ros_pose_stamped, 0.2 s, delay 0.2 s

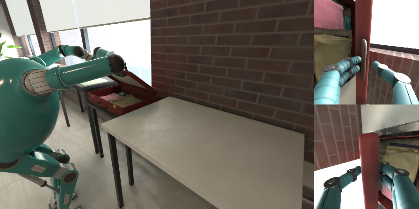R 603 -108 342, 78 3 -62, -62 -3 -78, 21, tips 0 -18 145, 12 19 146, -12 20 146. L 569 100 365, 85 3 -53, 53 1 85, 26, tips 0 21 146, 12 -21 147, -12 -24 147. Base. Camera -45 -1087 552, 66 65 -38, 70 -71 0
right_pose: {position: {x: 0.6033, y: -0.1076, z: 0.3416}, orientation: {x: -0.649, y: 0.623, z: -0.302, w: 0.314}}
right_gripper: {position: 0.0209}
right_thumb: {thumb_x: 0.0000, thumb_y: -0.0183, thumb_z: 0.1450}
right_index: {index_x: 0.0115, index_y: 0.0195, index_z: 0.1461}
right_middle: {middle_x: -0.0115, middle_y: 0.0198, middle_z: 0.1462}
left_pose: {position: {x: 0.5693, y: 0.1002, z: 0.3651}, orientation: {x: 0.608, y: 0.628, z: 0.351, w: 0.334}}
left_gripper: {position: 0.0260}
left_thumb: {thumb_x: 0.0000, thumb_y: 0.0210, thumb_z: 0.1457}
left_index: {index_x: 0.0115, index_y: -0.0206, index_z: 0.1466}
left_middle: {middle_x: -0.0115, middle_y: -0.0236, middle_z: 0.1469}
base: {forward: 0.0000, left: 0.0000, turn_left: 0.000}

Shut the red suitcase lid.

right_pose: {position: {x: 0.6025, y: -0.1077, z: 0.3427}, orientation: {x: -0.650, y: 0.624, z: -0.301, w: 0.313}}
right_gripper: {position: 0.0064}
right_thumb: {thumb_x: 0.0000, thumb_y: -0.0136, thumb_z: 0.1432}
right_index: {index_x: 0.0115, index_y: 0.0146, index_z: 0.1445}
right_middle: {middle_x: -0.0115, middle_y: 0.0158, middle_z: 0.1451}
left_pose: {position: {x: 0.5660, y: 0.1002, z: 0.3628}, orientation: {x: 0.635, y: 0.655, z: 0.298, w: 0.282}}
left_gripper: {position: 0.0253}
left_thumb: {thumb_x: 0.0000, thumb_y: 0.0214, thumb_z: 0.1458}
left_index: {index_x: 0.0115, index_y: -0.0212, index_z: 0.1462}
left_middle: {middle_x: -0.0115, middle_y: -0.0206, middle_z: 0.1470}
base: {forward: -0.0001, left: 0.0000, turn_left: 0.000}
